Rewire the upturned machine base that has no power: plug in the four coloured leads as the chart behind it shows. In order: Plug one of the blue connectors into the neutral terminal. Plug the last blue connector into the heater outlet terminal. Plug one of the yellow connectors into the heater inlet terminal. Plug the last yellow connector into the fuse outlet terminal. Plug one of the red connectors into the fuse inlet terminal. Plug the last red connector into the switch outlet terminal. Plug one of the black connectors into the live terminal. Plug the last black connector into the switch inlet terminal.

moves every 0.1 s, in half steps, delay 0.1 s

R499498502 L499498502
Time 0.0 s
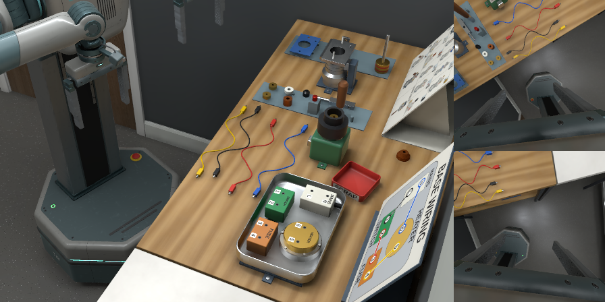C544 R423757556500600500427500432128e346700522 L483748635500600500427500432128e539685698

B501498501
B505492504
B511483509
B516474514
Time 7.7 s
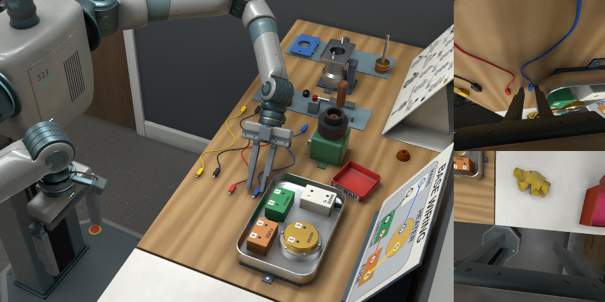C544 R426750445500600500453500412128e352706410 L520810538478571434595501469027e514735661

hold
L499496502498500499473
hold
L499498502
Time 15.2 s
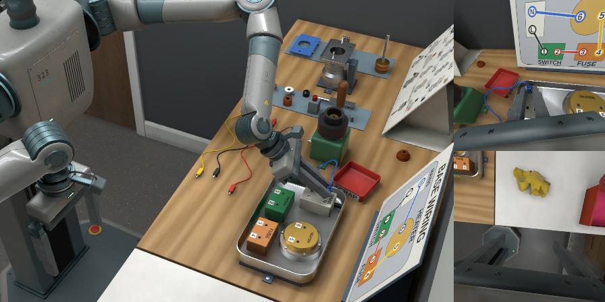C544 R426750445500600500453500412128e352706410 L565795524571570488483500401018e520707606

hold
L498498503500500500482
Le497494490
hold
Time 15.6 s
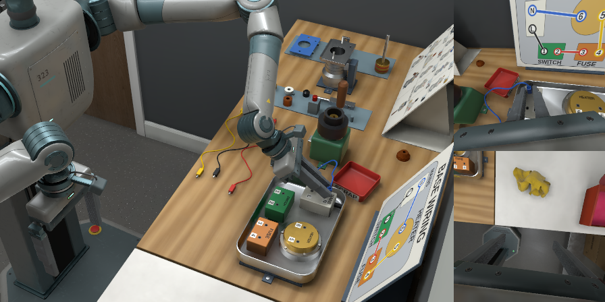C544 R426750445500600500453500412128e352706410 L565795524570571488484500401011e520707607

hold
hold
L498500503
L498502503
L498512503500502503500
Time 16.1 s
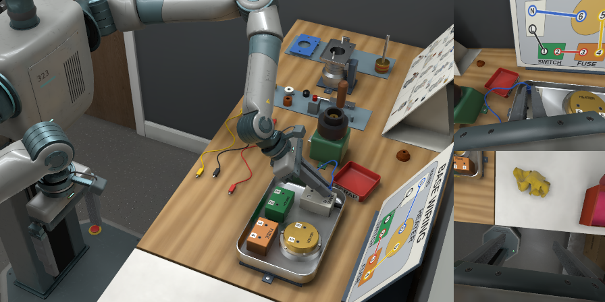C544 R426750445500600500453500412128e352706410 L565795524570570488484500401011e520706606

L498524503501502506500
L498528503
L498532503502500507500
hold
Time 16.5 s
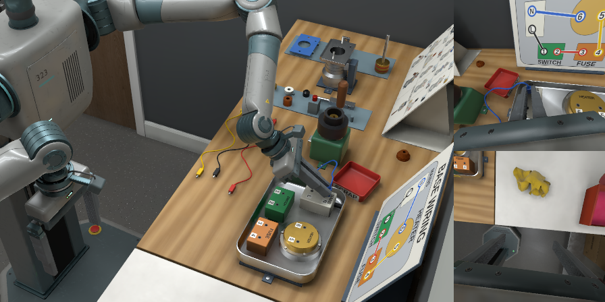C544 R425750446500600500453500412128e352706410 L565795524570570488483500401011e520707606

hold
L498522503
L499512504499500504500
L499508504
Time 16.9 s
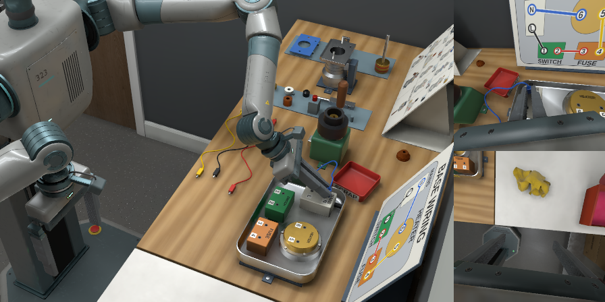C544 R425750445500600500453500412128e352706410 L565796524570570489484500401011e520707606

L499504504500502503500
hold
hold
hold
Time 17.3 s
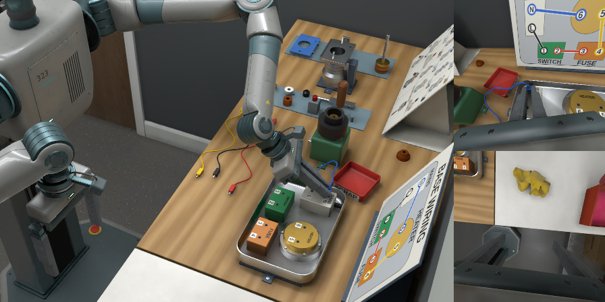C544 R426750445500600500453500412128e352706410 L565796524570571488483500401011e520707606

L498500503
L498496503500500500500
hold
hold
hold
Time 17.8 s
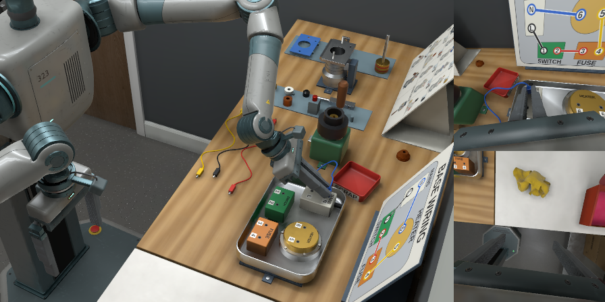C544 R426750445500600500453500412128e352706410 L565796524570571488483500401011e520707607

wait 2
L498508503500500503500
L498522503501500506500
L498530503502500507500
L498538503e501520488
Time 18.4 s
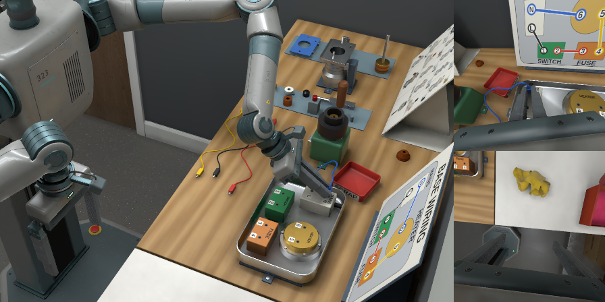C544 R425750445500600500453500412128e352706410 L565796524570571488483500401011e520708607

L498542503503500510500e501520488
L498540503e500512490
L499528504501500508500
L499514504501500506500
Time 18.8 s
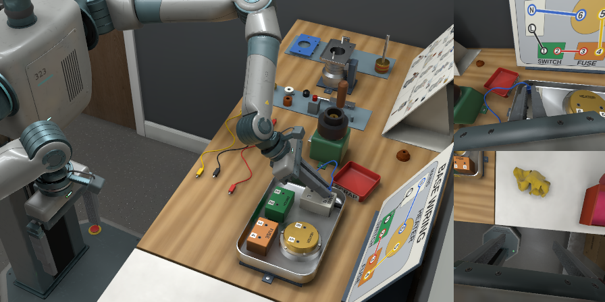C544 R425750446500600500453500412128e352706410 L565796524570570488483500401011e520708606

L499506504500500503500
L499500504
L498498503
hold
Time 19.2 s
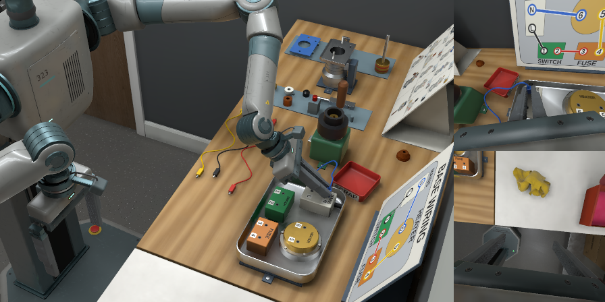C544 R426750445500600500453500412128e352706410 L565796524570570488483500401011e520707606

hold
L499498502500500500516
hold
hold
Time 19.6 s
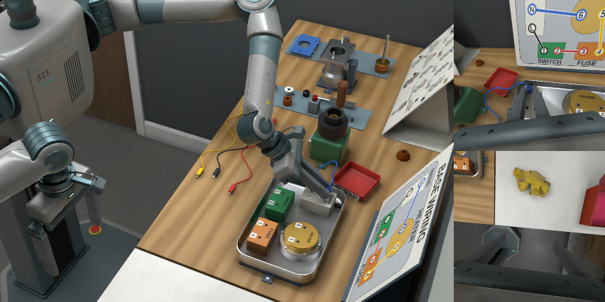C544 R426750445500600500453500412128e352706410 L565796524570571488483500401027e520707606

L499498504
L496496505502502501500
L490486507504502511500
L481472508509504522500
L471458511513506533500
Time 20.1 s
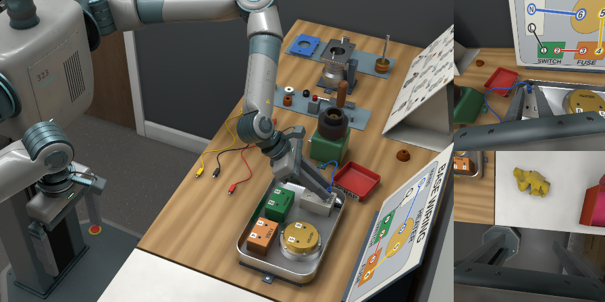C544 R426750445500600500453500412128e352706410 L565796524569572488483501402027e520706607

L465448513515508539500e491446515
L460446520516508542500e491450515
L457446523514508544500e492458517
L457454533516508545500e495474519
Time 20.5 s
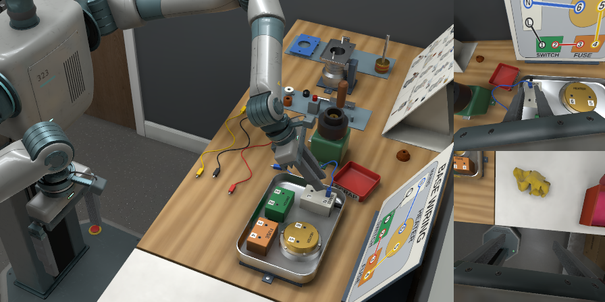C544 R426750445500600500453500412128e352706410 L560788526553585492479504402027e519698610

L460460540516508545500e497484520
L464474550516508545500e500496523
L468482558516508545500e503506520
L473492565516508545500e505516519
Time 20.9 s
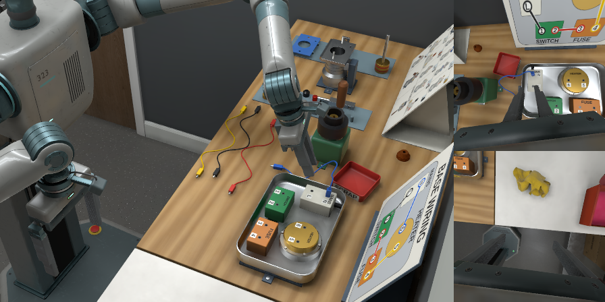C544 R426750445500600500453500412128e352706410 L553782532530595498472507404027e518694613

L473498568516508545500e506522515
L473502568516508545500
L475506569516508545500
L474508566514510544500
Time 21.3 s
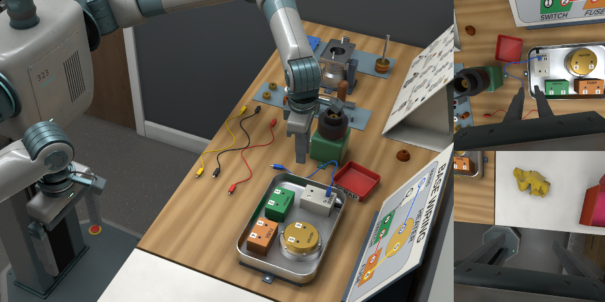C544 R426750445500600500453500412128e352706410 L548781543501600507465507406027e519697618

L476514565514510544500
L476528557517508543500
L478540549517508543500
L479552537517508543500
